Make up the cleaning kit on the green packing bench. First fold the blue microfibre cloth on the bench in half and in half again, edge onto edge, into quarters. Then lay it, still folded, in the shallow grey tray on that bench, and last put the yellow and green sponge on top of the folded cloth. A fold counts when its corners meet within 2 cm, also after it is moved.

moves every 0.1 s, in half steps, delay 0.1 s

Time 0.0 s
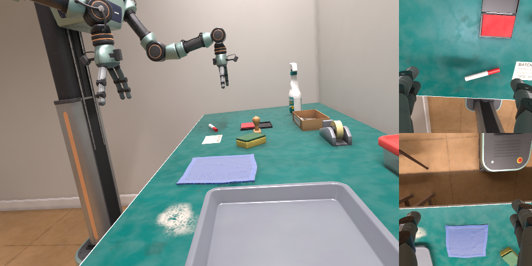C512 R436503446500600500515500599126t500425646i512574647m488574647e372414410 L529512584500600500485500401126t500575645i512426647m488426647e450461596

R497498501 L499498502
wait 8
R502496501500502500500t500501500i500499500m500499500 L497496503
R518496499498510499500t500509500i500491500m500491500 L497482503498500495500
R537496497498518499500t500512500i500488500m500488500 L497468503498500490500
R547496499500524500500t500511499i500489499m500489499 L495458502498500486500
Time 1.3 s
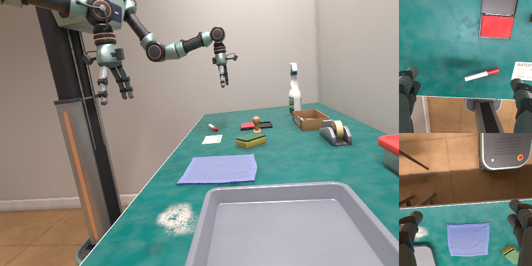C512 R439503446500600500520500598120t500431646i512568647m488568647e370419412 L529510584502600500485500401126t500575645i512426647m488426647e450462596

R557496495500530500500t500508499i500490499m500490499 L497450503499500484500
R578498494500540500500t500506500i500489500m500489500 L497436503498500481500
R596498493498546499500t500506500i500488500m500488500 L499422502496500476500
R615496494498554499500t500506500i500488499m500488499 L497408503495500472500
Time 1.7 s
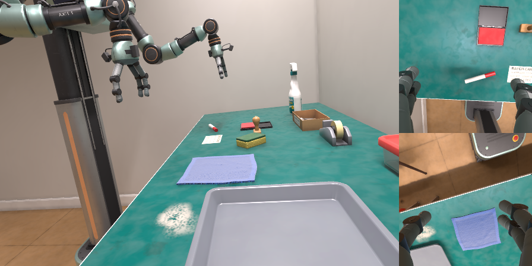C512 R452503444500600501542500591095t500442646i512554647m488554647e372444428 L528499584515599498485500401126t500575645i512426647m488426647e445464597

R629494493498562499500t500507500i500488494m500488494 L497396503495500467500
R634494491500566500500t500508500i500487488m500487488 L495390502494500466500
R634494491498568499500t500509499i500487486m500487486 L495388502494500466500
R635494489498568499500t500509496i500489490m500489490 L492388503494500466500
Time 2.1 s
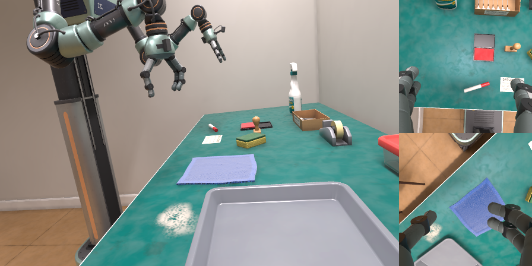C512 R479503442499600501577500564068t500451646i512536638m488536638e398462446 L529478584537593494485500401126t500575645i512426647m488426647e441466597

R633494489496566498500t500509492i500491495m500491495 L493390501496500465500
R632494486497566497500t500510489i500498499m500498499 L495394502495500467500
R628496486497564497500t500512488i500496500m500496500 L497400501495500469500
R616496487499558497500t500510492 L497410503495500472500
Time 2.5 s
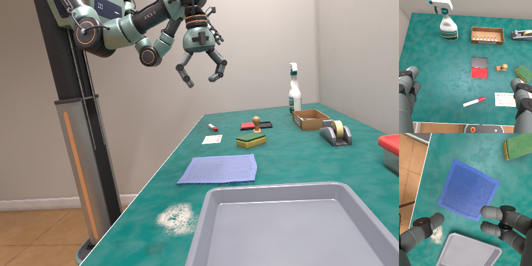C512 R506502440499600501597500523046t500464636i512527631m488527631e427459457 L528456584558581491485500401126t500575645i512426647m488426647e440466597

R605496487498552499500t500507496 L495420502496500474500
R587496487496546498500t500500502 L495432502497500479500
R573496490497538497500t500501502i500494498m500494498 L496440500498500481500
R545498492497526497500t500503499i500500499m500500499 L497460501499500488500
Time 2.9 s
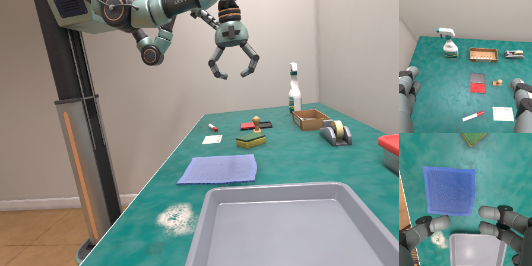C512 R527501438499600500599501488036t500471631i512524631m488524631e449444460 L528440584571570489485500401126t500575645i512426647m488426647e443465597

R520496494i500501500m500501500 L497480501
Ri500503501m500503501
R496498498
hold
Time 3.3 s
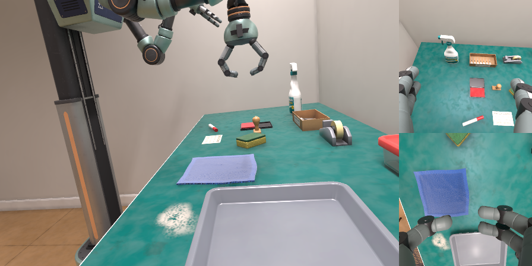C512 R532501437500600500598500480032t500474629i512524630m488524630e455436461 L528436584573567489485500401126t500575645i512426647m488426647e444465597

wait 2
L497498501
R493496501
R493494501
hold
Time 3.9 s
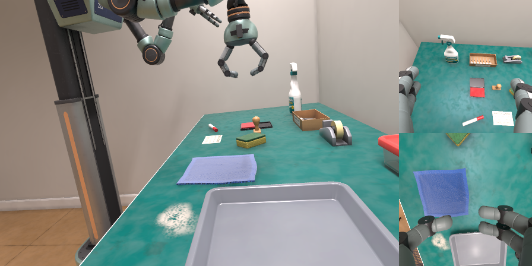C512 R532501437500600500598500480033t500475629i512524631m488524631e455437461 L528436584573567489485500401126t500575645i512426647m488426647e444465597

hold
L497498501
R497498501
R497504501 L497504501
R497512501e504508500 L497512503e499516506
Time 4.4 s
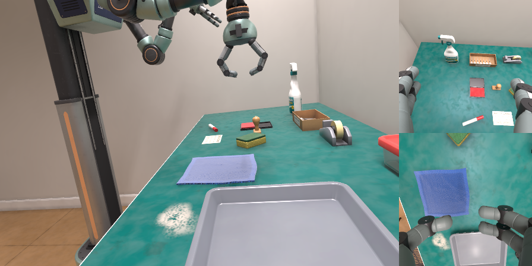C512 R531501437500600500598500480033t500475629i512524631m488524631e455437461 L528436584573567489485500401126t500575645i512426647m488426647e444465597

R497522501e504524500 L497524503e502528505
R497534501e503536499 L497536501e505540503
R497542501e504538500 L500542500e500544500
R497550501e504536500 L498550499e492546503
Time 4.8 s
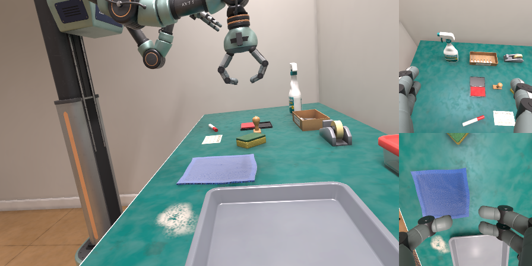C512 R531507437500600500598500480033t500475629i512524631m488524631e455442461 L528442584573567489485500401126t500575645i512426647m488426647e444470597

R497548501e504536500 L497550501e490548502
R497542501e504538500 L496544500e495544502
R497538501e504536500 L497538501e502542501
R497542501e504538500 L497542501e499544502
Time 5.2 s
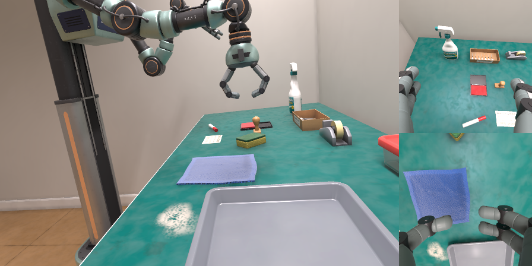C512 R531517437500600500598500480033t500475629i512524631m488524631e455450461 L528452584573567489485500401126t500575645i512426647m488426647e443479598

R497538501e503538499 L499540502e502542501
R497534501e503538499 L497536501e504540502
R497540503e503538499 L497540501e502542501
R497540501e504536500 L497540501e500542500
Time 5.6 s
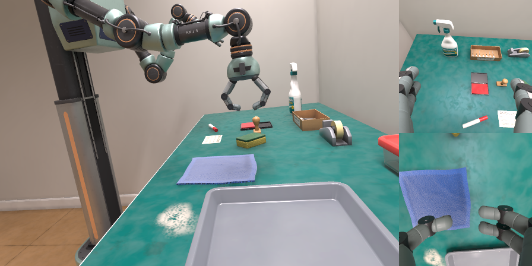C512 R531526437500600500598500480033t500475629i512524631m488524631e455459461 L528461584573567489485500401126t500575645i512426647m488426647e443488598

R497540501e504538500 L497540501e502544501
R497538501e503538499 L498540499e502542501
R497538501e503538499 L498540499e502542501
R497542501e503540499 L497544501e499544502
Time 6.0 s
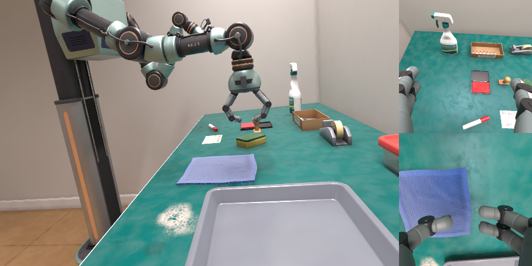C512 R531535437500600500598500480033t500475629i512524631m488524631e455467461 L528470584573567489485500401126t500575645i512426647m488426647e443496598

R497540501e504538500 L497540501e501544503
R497538501e503538499 L497538501e502542501
R497536501e503538499 L497536501e502540501
R497540501e503538499 L497542501e499544502
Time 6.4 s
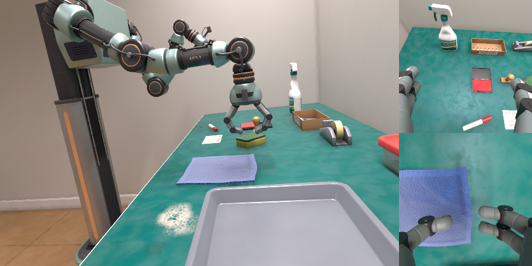C512 R532543437500600500598500480033t500475629i512524631m488524631e455476461 L528478584573567489485500401126t500575645i512426647m488426647e443505598

R497538501e503538499 L498540499e502542501
R497540501e503540499 L498542499e502544501
R497542501e503540499 L499542502e502544501
R497542501e503540499 L499542502e501544503
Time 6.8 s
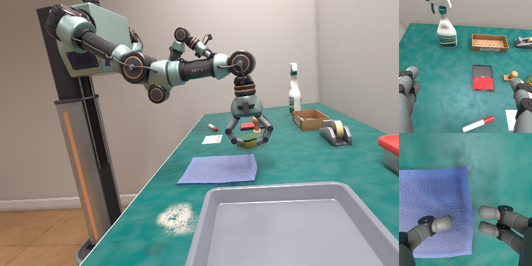C512 R531552437500600500598500480033t500475629i512524631m488524631e455485461 L528487584573567489485500401126t500575645i512426647m488426647e443514597

R497536501e503540499 L497536501e506542501
R497526501e501540498 L497526501e512538499
R497514501e501526498 L497514501e510524498
R497504501
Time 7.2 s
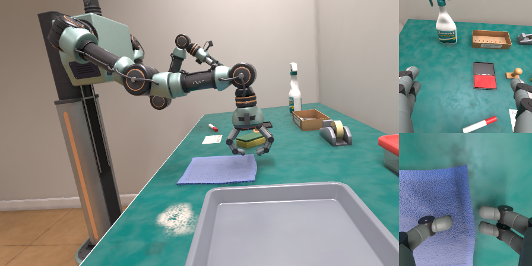C512 R531559437500600500598500480033t500475629i512524631m488524631e455494461 L528494584573567489485500401126t500575645i512426647m488426647e444522598

L498500499
hold
hold
hold
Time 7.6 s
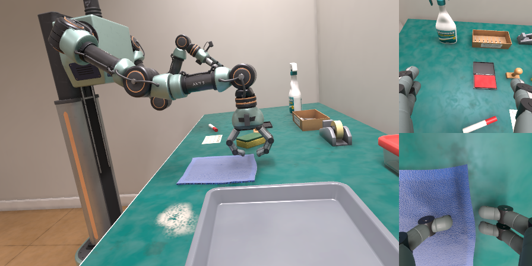C512 R531559437500600500598500480033t500475629i512524631m488524631e455495461 L528494584573567489485500401126t500575645i512426647m488426647e444523597

hold
R497502501
R497506503
R498510504
R498510504502500501500
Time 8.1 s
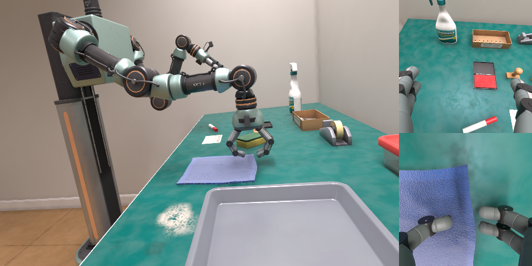C512 R531560437500600500598500480033t500475629i512524631m488524631e455495461 L528494584573567489485500401126t500575645i512426647m488426647e444523597

R499508502
R499508502
R497510501500498500500
R497510501
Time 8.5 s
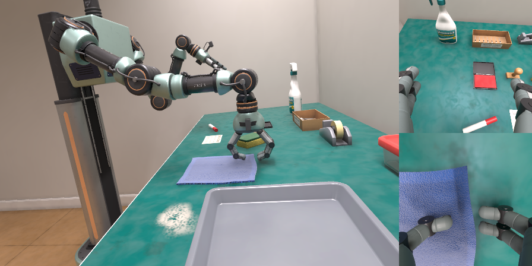C512 R532563438500600500598500480033t500475629i512524631m488524631e456494461 L528495584573567489485500401126t500575645i512426647m488426647e444523597

R497508501
R497508501
R497508501
R497508501
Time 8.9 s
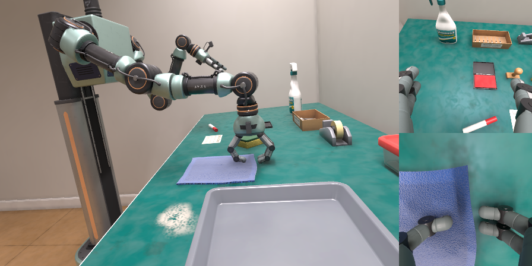C512 R532565438500600500598500481033t500475629i512524631m488524631e457493461 L528494584573567489485500401126t500575645i512426647m488426647e444523597

R497496501
R497496501
Rt500499501
hold
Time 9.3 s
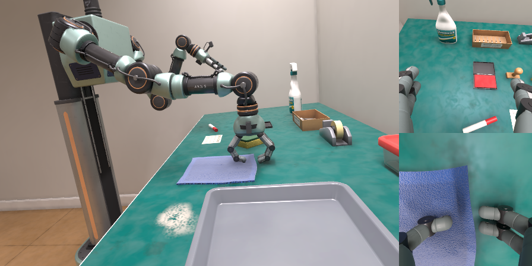C512 R532565438499600500598501481033t500475629i512524631m488524631e457493461 L528495584573567489485500401126t500575645i512426647m488426647e444523597

Rt500500501
hold
Rt500504501i500496500m500496500
Rt500505501i500495500m500495500
Rt500504500i500495500m500495500
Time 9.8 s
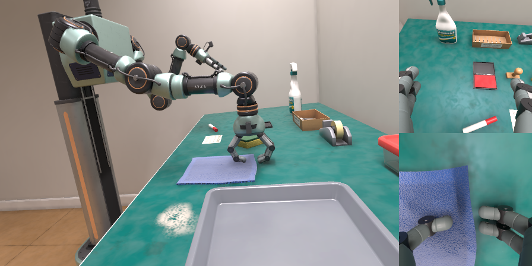C512 R532565438499600500598501481031t500475629i512524631m488524631e457493461 L528495584573567489485500401126t500575645i512426647m488426647e444523597

Rt500503500i500495500m500495500
Rt500503500i500495500m500495500
R499500502i500495500m500495500
Rt500503500i500495500m500495500
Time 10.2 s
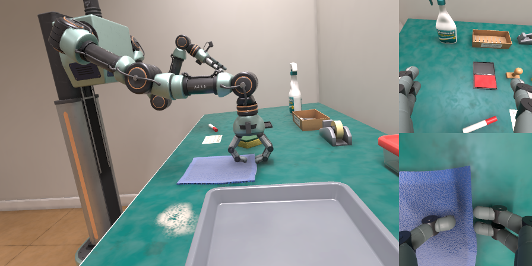C512 R531565438499600500598501481021t500479629i512517631m488517631e457493461 L528495584573567489485500401126t500575645i512426647m488426647e444523597

Rt500504500i500495500m500495500
Rt500499500i500495500m500495500
R499502502i500495500m500494500
Ri500495500m500494499
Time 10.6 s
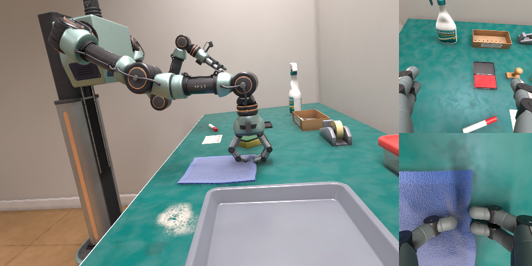C512 R532565438500600500598501481015t500481629i512512631m488513631e457493461 L528495584573567489485500401126t500575645i512426647m488426647e444523597

Ri500494499m500494499
Ri500495500m500494500
Ri500495500m500495500
R497502501i500495500m500495500
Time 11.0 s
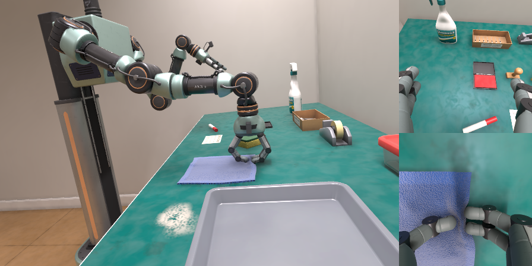C512 R532565438500600500598500481009t500480629i512506631m488506631e457493461 L528495584573567489485500401126t500575645i512426647m488426647e444523597

Rt500504500i500499499m500499499
Rt500507499i500497498m500497498
Rt500510498i500496497m500495497
R497502501t500509497i500495497
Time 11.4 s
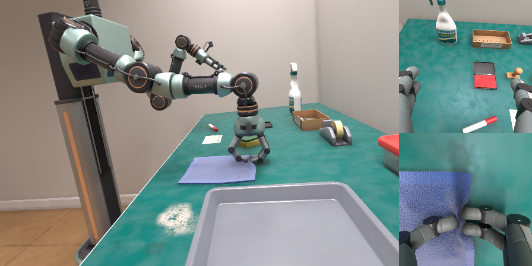C512 R532565438499600500598501481003t500482628i512502630m488502630e457492461 L528494584573567489485500401126t500575645i512426647m488426647e444523597

Ri500495498m500495498
Rt500507498m500494497
hold
Ri500495497
R497498501t500507497
R492492503499502493500
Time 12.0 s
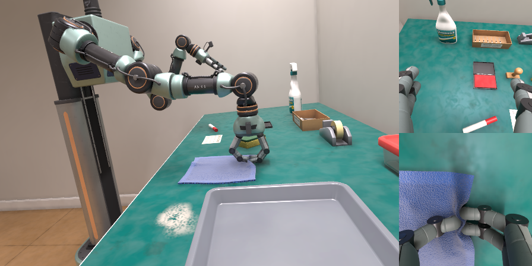C512 R532565438500600500598500481000t500485628i512501630m488501630e457493461 L528495584573567489485500401126t500575645i512426647m488426647e444523597

R483484503497502488500t500507497i500494497
R475478506496502485500t500507497
R468472507496502480500m500493497
R461472508496502476500
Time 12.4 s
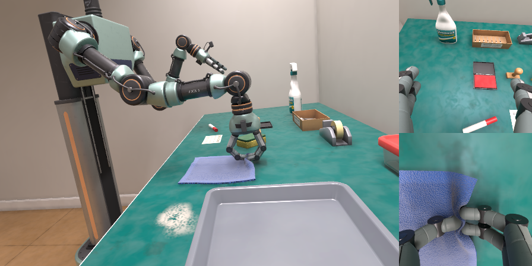C512 R530563438506600499598494480000t500486628i512501630m488502630e449503461 L528495584573567489485500401126t500575645i512426647m488426647e444523597

R454474510496502476500
R436478515496502476500t500508497m500493496
R418482520497504479500
R407490521497504483500
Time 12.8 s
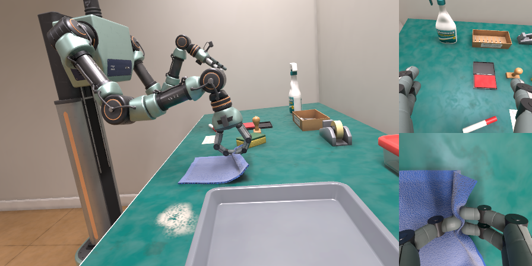C512 R521558440523597495595477479000t500486629i512501631m488501631e431516460 L528495584573567489485500401126t500575645i512426647m488426647e444523597

R404498522499504488500i500493496
R409508522501502494500
R421512519501502498500
R436516515502502501500
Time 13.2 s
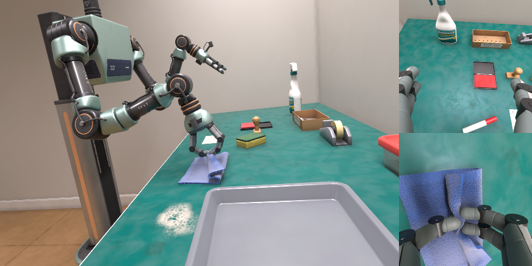C512 R502557445532595493592468477000t500486629i512501631m488502632e407524457 L528494584573567489485500401126t500575645i512426647m488426647e444523597

R456516510501502503500
R475510506
hold
hold
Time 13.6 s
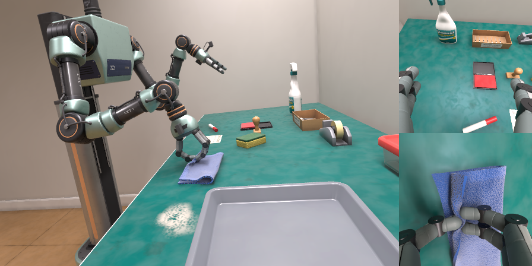C512 R492561447531595493592469476000t500486629i512501631m488502632e397525456 L528495584573567489485500401126t500575645i512426647m488426647e444523597

hold
hold
hold
R500498500
hold
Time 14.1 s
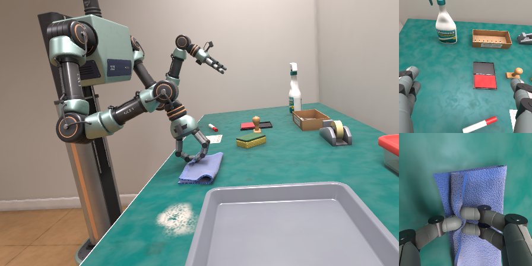C512 R492561447530595493592469476000t500486629i512501631m488502632e397525456 L528495584573567489485500401126t500575645i512426647m488426647e444523597

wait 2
Rt500506497i500496497m500496496
Rt500497499i500509499m500508499
Rt500488501i500520499m500520499
Rt500484502i500524500m500524500
Ri500520500m500519500
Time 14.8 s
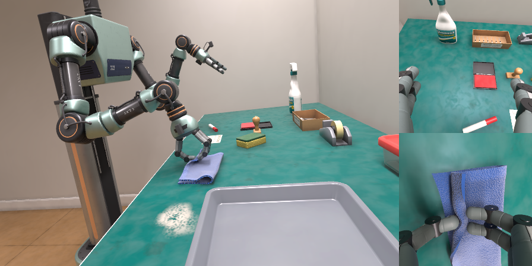C512 R492561447530595493592469476017t500480629i512513630m488513631e398525456 L528495584573567489485500401126t500575645i512426647m488426647e444523597

Rt500494500i500511500
hold
hold
hold
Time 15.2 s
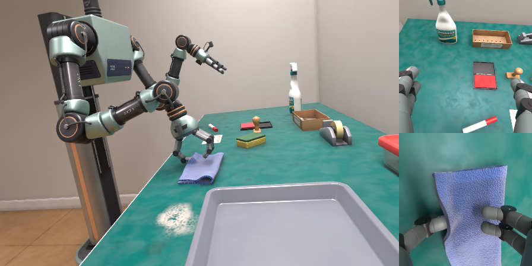C512 R492561447530595493592469476040t500471630i512528630m488528631e398525456 L528495584573567489485500401126t500575645i512426647m488426647e444523597

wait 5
R489490504502500505500
R472476507504500515500
R466456502507508523500
R474440490511520525500
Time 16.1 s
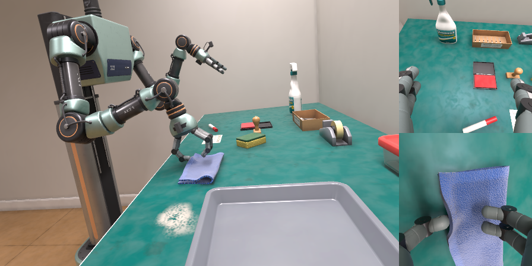C512 R490559448526596494593473476040t500471630i512528630m488528631e398524455 L528495584573567489485500401126t500575645i512426647m488426647e444523597

R484442473515538520500
R491464456518556513500
R492486446518570508500
R494496442518576508500
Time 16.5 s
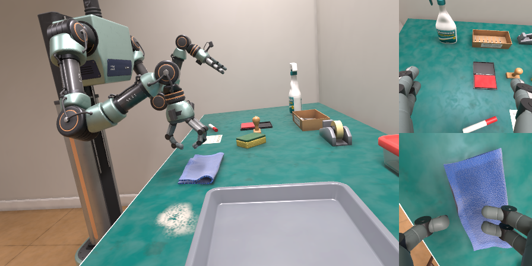C512 R486549443512599500587489452040t500471630i512528630m488528631e404519445 L528495584573567489485500401126t500575645i512426647m488426647e444523597

R493502444518576508500
R493506444516578509500
R493514444515576511500
R495520445515576511500
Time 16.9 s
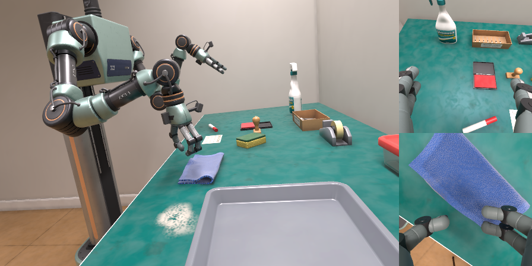C512 R484550431508599507550502414040t500471630i512528630m488528631e403511434 L528495584573567489485500401126t500575645i512426647m488426647e444523597

R495522449513570510500
R495522454510564511500
R495518463508552510500
R495514472505540509500
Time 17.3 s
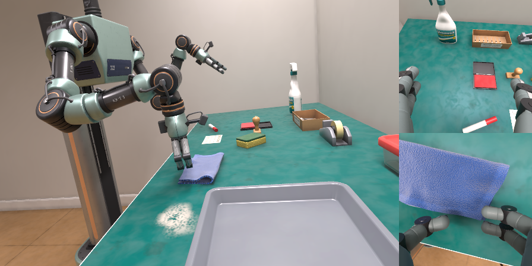C512 R484554420505599513502513401040t500471630i512528630m488528631e404507429 L528495584573567489485500401126t500575645i512426647m488426647e444523597

R498508481502526505500
R497502492501512503500
R498498499
hold
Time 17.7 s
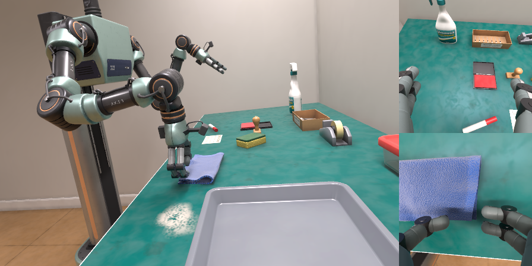C512 R483557416503599516481516403040t500471630i512528630m488528631e405506428 L528495584573567489485500401126t500575645i512426647m488426647e444523597

hold
R504510500
R512520499498502499500
R509526500
R504526500
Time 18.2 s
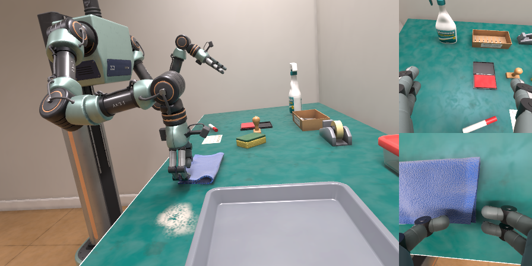C512 R484559416503599516481516403040t500471630i512528630m488528631e406507430 L528494584573567489485500401126t500575645i512426647m488426647e444523597

R499522502
R499514502
R497506501
hold
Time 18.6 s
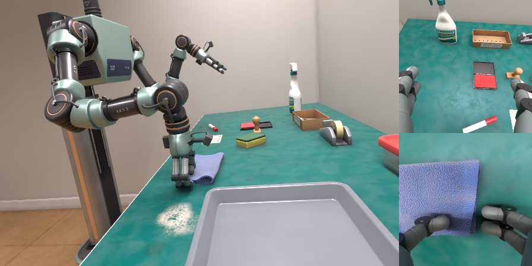C512 R485564416503599515480516403040t500471630i512528630m488528631e407509432 L528495584573567489485500401126t500575645i512426647m488426647e444523597

hold
hold
Rt500508500i500495500m500495500
hold
Ri500495500m500495500
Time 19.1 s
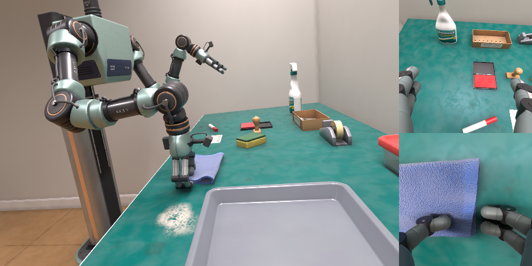C512 R485564415503599515480515403034t500474630i512526630m488526631e407509432 L528495584573567489485500401126t500575645i512426647m488426647e444523597

Ri500495500m500495500
R499498502i500495500m500495500
R499500502i500495500m500495500
R499502502t500502499i500495500m500495500
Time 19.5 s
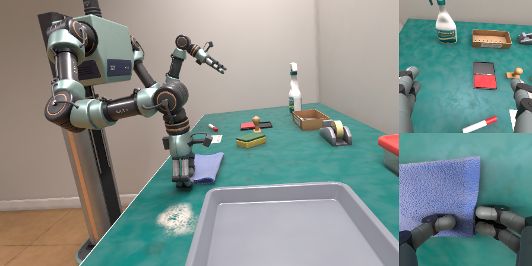C512 R485564416503599515480515403024t500478630i512520630m488520631e407509432 L528495584573567489485500401126t500575645i512426647m488426647e444523597

R499502502t500503499i500495500m500495500
R499502502t500504500i500495500m500495500
Rt500504500i500495500m500495500
Rt500504500i500495500m500495500
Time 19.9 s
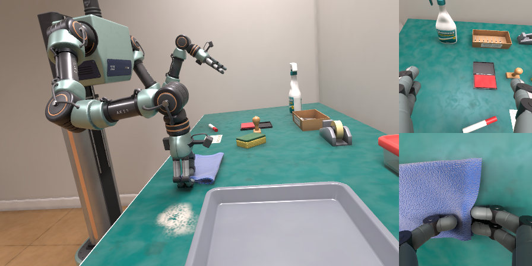C512 R485565416503599515480516403017t500481630i512514630m488514631e408509432 L528495584573567489485500401126t500575645i512426647m488426647e444523597

Rt500499500i500495500m500495500
R497502501i500495500m500495500
Ri500495500m500495500
R497502501i500495500m500495500
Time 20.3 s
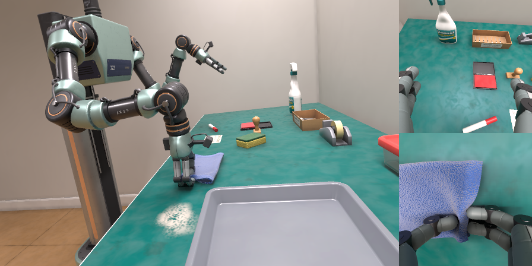C512 R485565416503599515480515403011t500481629i512509631m488509631e408509432 L528495584573567489485500401126t500575645i512426647m488426647e444523597

Ri500495500m500495500
Ri500495500m500495500
Ri500495500m500495500
Rt500506499i500498498m500498498
